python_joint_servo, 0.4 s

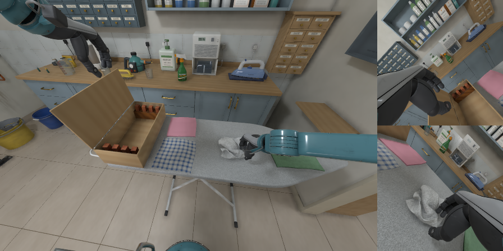R joints 99 51 -117 118 40 -56 83, 490 -206 929, 0 0 -100, 100 9 0, 38, tips 15 21 124, 22 73 125, 4 73 126. L joints 103 61 -57 112 71 -93 45, 502 302 1267, 20 -1 -98, -98 -1 -20, 36, tips 15 -21 124, 21 -72 126, 4 -72 125. Torso joints 335. Base. Head 6 43. Camera 141 8 1396, 73 7 -68, 10 -99 0
right.servo_j([1.735, 0.892, -2.038, 2.063, 0.693, -0.985, 1.448])
right.gripper.move(0.038)
right.move_thumb(0.015, 0.021, 0.124)
right.move_index(0.022, 0.073, 0.125)
right.move_middle(0.004, 0.073, 0.126)
left.servo_j([1.803, 1.071, -0.994, 1.956, 1.242, -1.619, 0.789])
left.gripper.move(0.036)
left.move_thumb(0.015, -0.021, 0.124)
left.move_index(0.021, -0.072, 0.126)
left.move_middle(0.004, -0.072, 0.125)
torso.move(0.335)
base.move(0.000, 0.000, 0.000)
head.move(0.101, 0.752)

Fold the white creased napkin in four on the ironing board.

right.servo_j([1.820, 0.922, -2.039, 2.035, 0.847, -0.865, 1.194])
right.gripper.move(0.047)
right.move_thumb(0.015, 0.015, 0.124)
right.move_index(0.021, 0.077, 0.125)
right.move_middle(0.004, 0.078, 0.126)
left.move_thumb(0.016, -0.022, 0.124)
left.move_middle(0.004, -0.073, 0.125)
